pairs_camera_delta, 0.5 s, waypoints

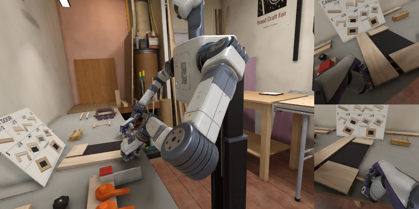R -192 215 1025, 17 91 -38, -98 11 -17, 0, tips 17 35 107, 19 53 108, 7 44 65, -10 41 58, -22 41 52. L -124 249 752, 1 86 50, 98 -11 17, 18, tips 15 -23 124, 15 -70 125, 6 -43 74, -10 -40 66, -22 -39 60. Base. Camera 386, -8 -98 -18

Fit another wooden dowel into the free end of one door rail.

R: position x=+2 y=+2 z=-10 thumb thumb_x=+0 thumb_y=+5 thumb_z=-2 index index_x=+0 index_y=-3 index_z=-2 middle middle_x=+0 middle_y=+0 middle_z=+0 ring ring_x=+0 ring_y=+0 ring_z=+0 little little_x=+0 little_y=+0 little_z=+0 | L: position x=-1 y=+1 z=+4 rotation rx=+0.0 ry=+0.0 rz=+0.1 grip=+1 thumb thumb_x=+1 thumb_y=+1 thumb_z=+0 index index_x=+0 index_y=+0 index_z=+0 middle middle_x=+0 middle_y=+0 middle_z=+0 ring ring_x=+0 ring_y=+1 ring_z=+0 little little_x=+1 little_y=+0 little_z=-1 | base forward=+0 left=+0 turn_left=+0.0
